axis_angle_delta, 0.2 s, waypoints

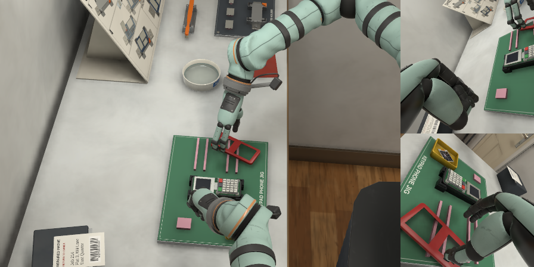R 494 -179 62, 0 1 -100, 28 96 0, 57, tips 13 6 105, 18 74 106, 4 76 105. L 490 103 143, 16 -13 -98, -76 62 -21, 0, tips 18 -37 68, 15 -38 104, 5 -37 63. Base. Camera 343 795 1185, 14 -65 -75, -97 -23 1

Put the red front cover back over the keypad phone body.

right position: 0.2 -1.0 -1.1; rotation: -0.17 -0.13 -0.98 2.0; gripper: 5.4; thumb: 0.0 0.0 0.0; index: 0.0 -0.2 0.0; middle: 0.0 -0.3 0.0
left position: 0.0 0.0 0.0; thumb: 0.0 0.0 0.0; index: 0.0 -0.2 0.0; middle: 0.0 0.0 0.0
base: 0.0 0.0 0.0
